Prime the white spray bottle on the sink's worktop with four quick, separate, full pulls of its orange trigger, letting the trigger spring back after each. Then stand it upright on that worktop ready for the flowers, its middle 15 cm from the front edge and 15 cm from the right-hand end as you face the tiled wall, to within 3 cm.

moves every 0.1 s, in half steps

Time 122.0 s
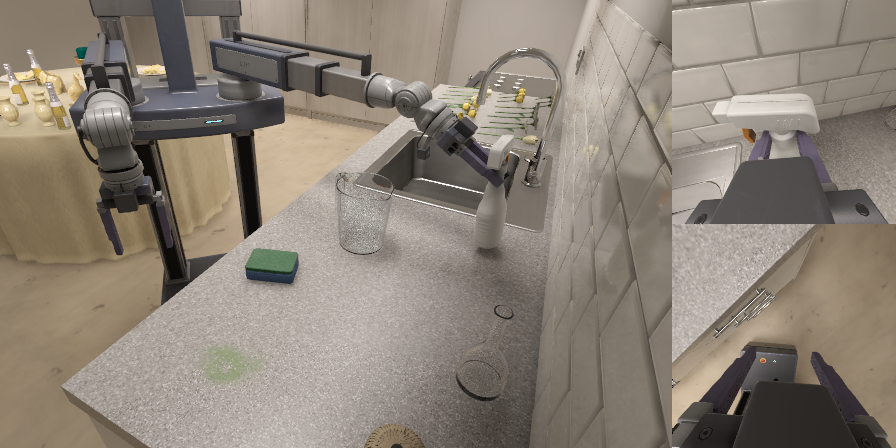C534 R409621404500600500404500470080e398558427 L586589423570548447440499420033e525558473

L414494456500516498500
L402494449500518498500
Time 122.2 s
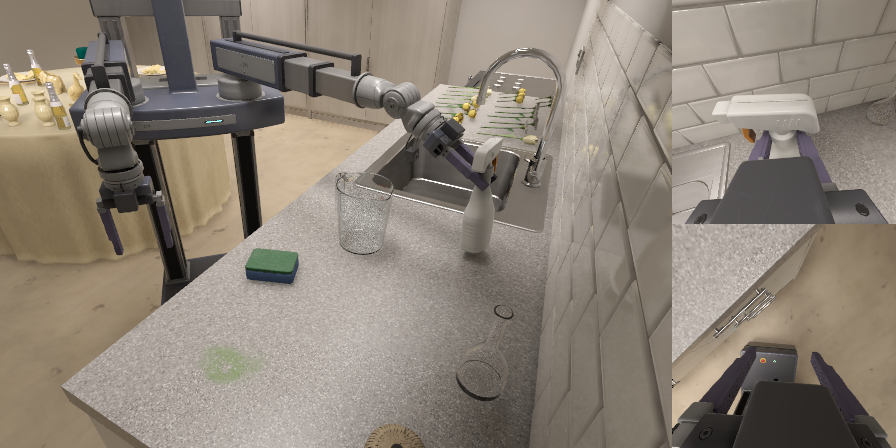C534 R409621405500600500404500470080e398558427 L577589418567548443435500424033e519558471

L397494446500520500500
L397496446500520500500
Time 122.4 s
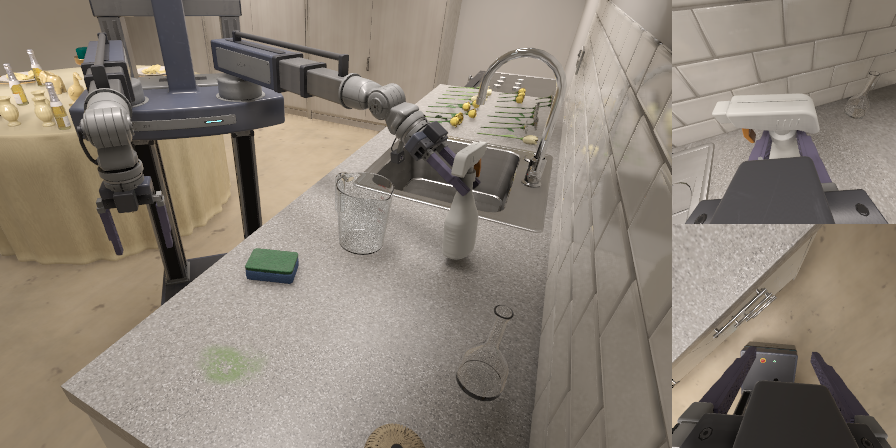C534 R409621404500600500404500470080e398558427 L569589413564548440431500427033e512558469

L397496446500520500500
L397494446500518498500
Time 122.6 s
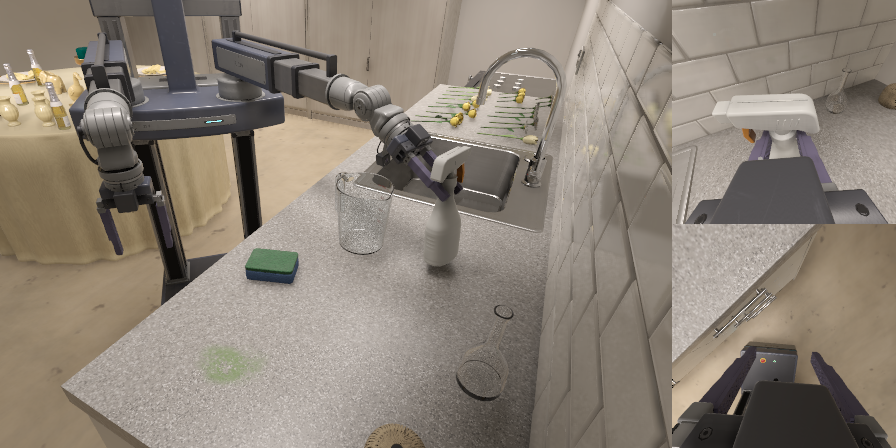C534 R409621404500600500404500470080e398558427 L555589406558548435425500433033e505558467

L397494446500518498500
L397496446500520500500
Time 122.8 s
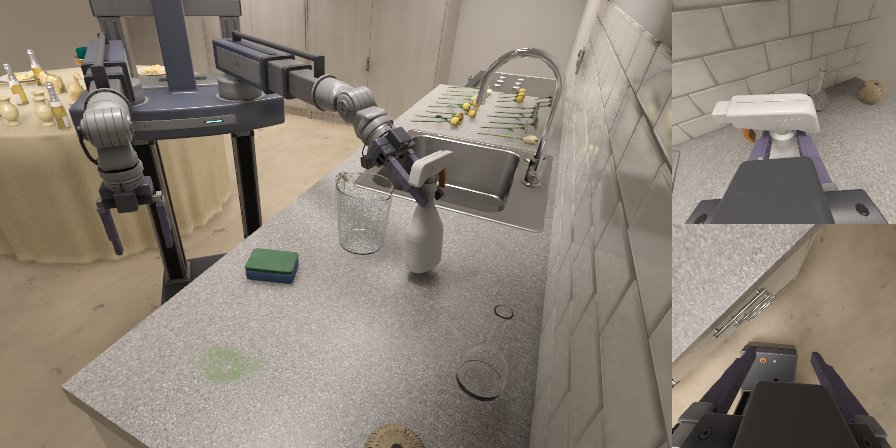C534 R409621404500600500404500470080e398558427 L544588400554548431421500438033e498558464

L397496446500520500500
L399494448500520500500
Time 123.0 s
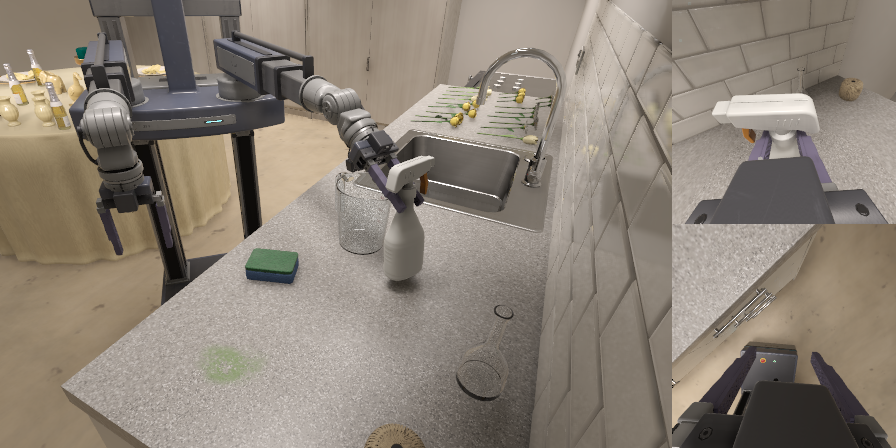C534 R409621404500600500404500470080e398558427 L534589394549548427417500444033e492558462

L397494446498520500500
L399494448500520500500
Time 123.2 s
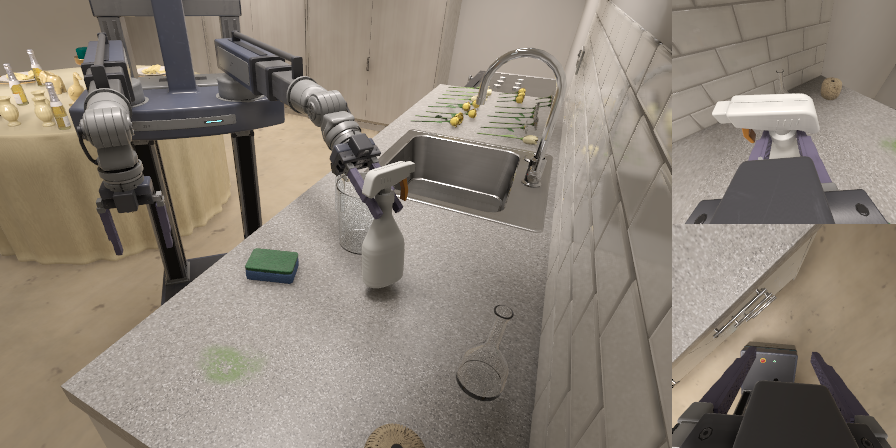C534 R409621404500600500404500470080e398558427 L523588388543548424413500450033e486558459

L397496446500520500500
L399496448500518500500
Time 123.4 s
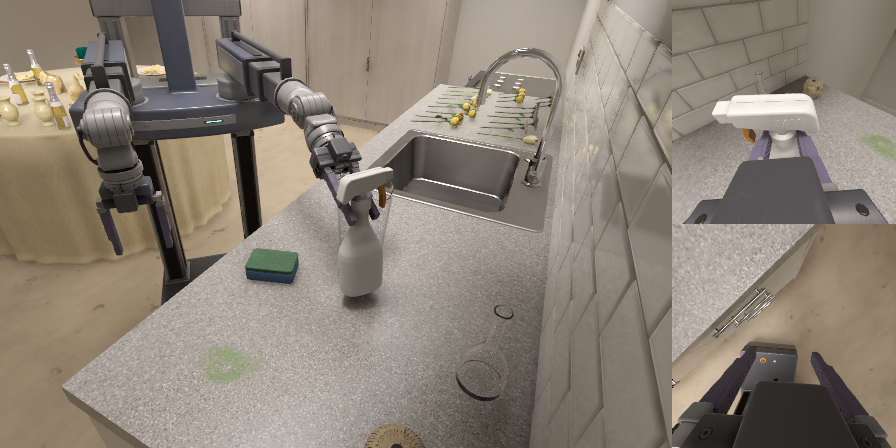C534 R409621404500600500404500470080e398558427 L515588384539548422411500455033e480558456

L399496448500518500500
L397494446500520498500
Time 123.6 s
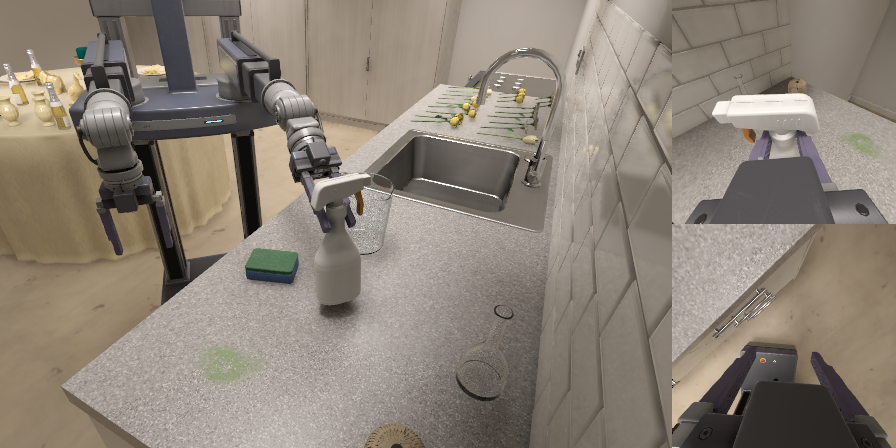C534 R409621404500600500404500470080e398558427 L502589377533548419407500463033e474558452

L397494446500520500500
L397496448500520500500
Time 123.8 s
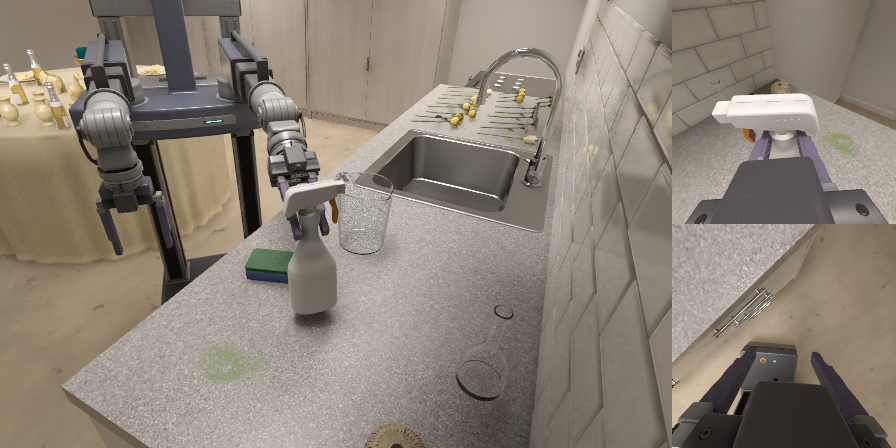C534 R409621404500600500404500470080e398558427 L491588371527548417405500469033e468558448

L397496448500520500500
L399494448500520500500
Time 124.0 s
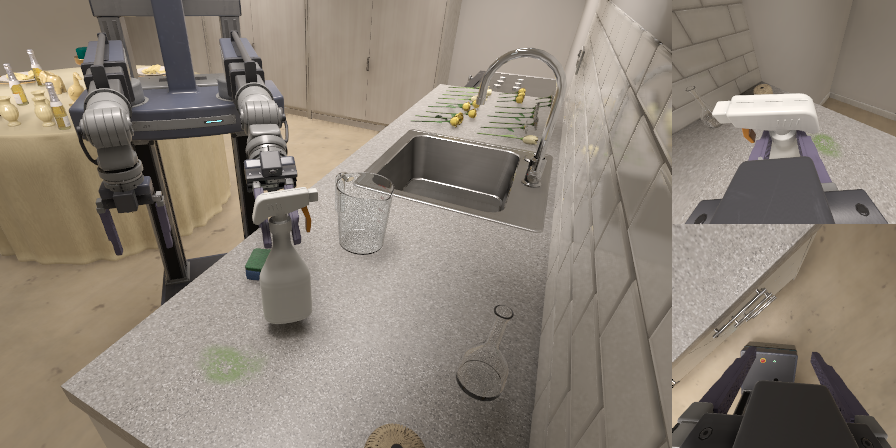C534 R409621404500600500404500470080e398558427 L481589365521548415403500476033e462558444

L399496446500520500500
L403500447502518500500
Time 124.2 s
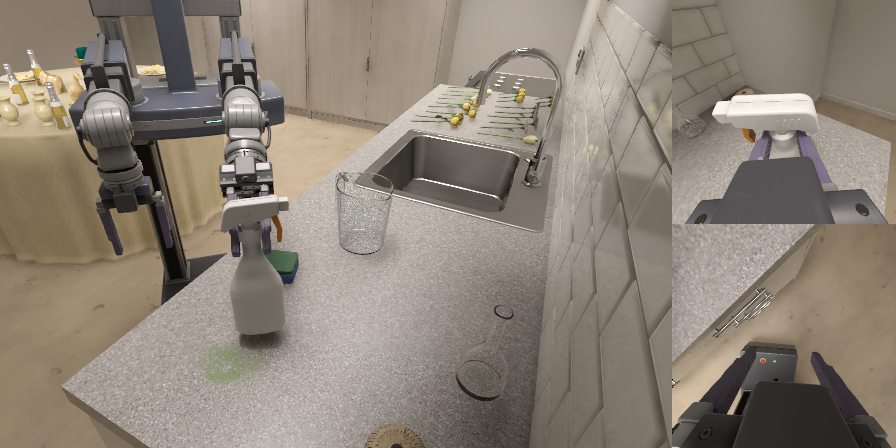C534 R409621404500600500404500470080e398558427 L470589359515549414401500483033e457558439

L414502450504516501500
L430506457504514501500
